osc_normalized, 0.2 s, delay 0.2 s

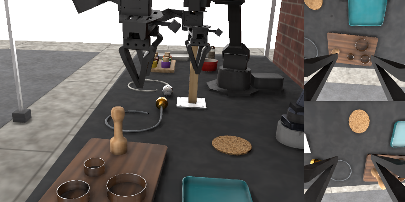R 281 -7 957, 0 6 -100, 4 100 6, 66. L 407 243 1001, 3 -6 -100, 14 99 -5, 66. Camera 388 782 1146, 0 -94 -34, -100 -1 2

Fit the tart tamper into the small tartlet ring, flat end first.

[0.000, 0.000, 0.000, 0.000, 0.000, 0.000, -1.00, 0.093, -0.230, -0.119, 0.008, -0.057, -0.067, -1.00]
